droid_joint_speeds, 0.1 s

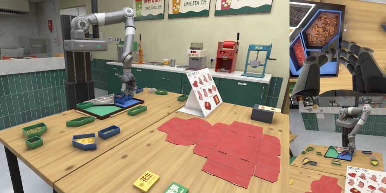R joints -87 71 -34 127 103 45 -166, 274 281 50, -3 7 -100, -34 94 8, 12, tips 0 -19 176, 30 17 178, 0 17 178, -30 17 178. Torso joints 976. Base. Camera 1525 -423 448, -79 55 -28, 56 83 2

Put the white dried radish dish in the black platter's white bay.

[-0.01, -0.08, -0.02, 0.05, -0.06, -0.02, 0.03, 0.92, 0.000, 0.000, 0.000, 0.000, 0.000, 0.000, 0.000, 0.000, 0.000, 0.000, 0.000, 0.000, 0.000, 0.000, 0.000, 0.00]
